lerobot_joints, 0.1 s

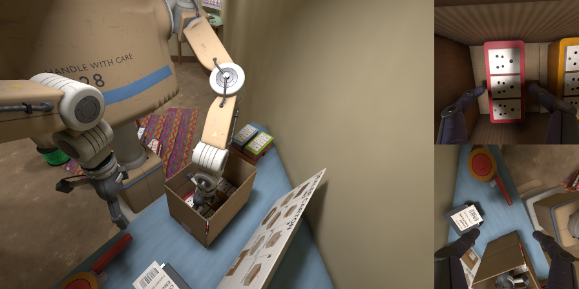R joints 101 12 -110 127 -69 -2 48, 261 -137 262, 0 0 -100, -91 42 0, 95, tips 0 -56 146, 0 55 146. L joints 71 -8 -124 57 -56 5 72, 341 76 64, -11 0 -99, -3 100 1, 79, tips 0 48 146, 0 -47 147. Torso joints 722. Base. Camera 588 -173 741, -45 55 -70, 73 68 7
{"right_j1.pos": 100.9, "right_j2.pos": 12.1, "right_j3.pos": -110.4, "right_j4.pos": 127.2, "right_j5.pos": -69.5, "right_j6.pos": -2.0, "right_j7.pos": 47.6, "right_grip.pos": 75, "right_thumb_x.pos": 0.0, "right_thumb_y.pos": -56.1, "right_thumb_z.pos": 145.9, "right_index_x.pos": 0.0, "right_index_y.pos": 55.2, "right_index_z.pos": 146.4, "left_j1.pos": 70.7, "left_j2.pos": -8.0, "left_j3.pos": -123.7, "left_j4.pos": 56.8, "left_j5.pos": -56.2, "left_j6.pos": 5.0, "left_j7.pos": 72.2, "left_grip.pos": 63, "left_thumb_x.pos": 0.0, "left_thumb_y.pos": 48.2, "left_thumb_z.pos": 145.9, "left_index_x.pos": 0.0, "left_index_y.pos": -47.3, "left_index_z.pos": 146.7, "t1.pos": 722.0, "forward.pos": 0.0, "left.pos": 0.0, "turn_left.pos": 0.0}

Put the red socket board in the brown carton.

{"right_j1.pos": 100.9, "right_j2.pos": 12.1, "right_j3.pos": -110.4, "right_j4.pos": 127.1, "right_j5.pos": -69.5, "right_j6.pos": -2.0, "right_j7.pos": 47.6, "right_grip.pos": 75, "right_thumb_x.pos": 0.0, "right_thumb_y.pos": -56.2, "right_thumb_z.pos": 145.9, "right_index_x.pos": 0.0, "right_index_y.pos": 55.5, "right_index_z.pos": 146.3, "left_j1.pos": 72.9, "left_j2.pos": -5.0, "left_j3.pos": -122.8, "left_j4.pos": 62.5, "left_j5.pos": -58.5, "left_j6.pos": 3.1, "left_j7.pos": 73.8, "left_grip.pos": 65, "left_thumb_x.pos": 0.0, "left_thumb_y.pos": 50.1, "left_thumb_z.pos": 145.9, "left_index_x.pos": 0.0, "left_index_y.pos": -49.5, "left_index_z.pos": 146.6, "t1.pos": 722.0, "forward.pos": 0.0, "left.pos": -0.3, "turn_left.pos": 0.0}
